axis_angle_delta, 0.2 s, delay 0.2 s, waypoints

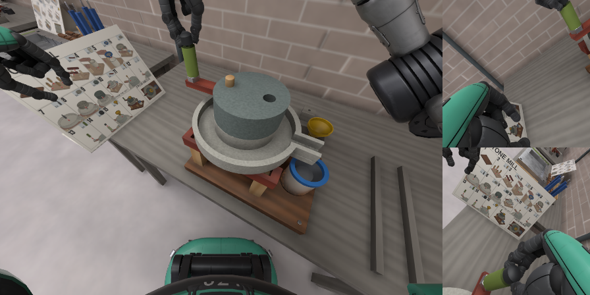R 526 66 352, 3 -4 -100, 54 84 -2, 6, tips 7 38 122, 27 60 126, 6 56 124, -10 43 56, -22 42 51. L 447 330 295, 23 -11 -97, -88 41 -26, 13, tips 15 -27 124, 15 -68 125, 7 -43 74, -10 -40 66, -22 -39 59. Base. Head 0 42. Camera 180 0 470, 57 0 -82, 0 -100 0

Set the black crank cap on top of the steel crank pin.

right position: 0.1 0.0 -0.7; rotation: -0.63 0.78 0.07 0.6; gripper: 0.0; thumb: 0.0 0.0 0.0; index: 0.0 0.0 0.0; middle: 0.0 0.0 0.0; ring: 0.0 0.0 0.0; little: 0.1 -0.1 0.1
left position: 0.1 0.0 -0.1; rotation: -0.86 0.16 -0.48 0.1; gripper: 1.4; thumb: 0.0 0.0 0.0; index: 0.0 -0.1 -0.1; middle: 0.0 0.0 0.0; ring: 0.0 0.0 0.0; little: 0.0 0.0 -0.1
base: 0.0 0.0 0.0
head: 0.2 0.0
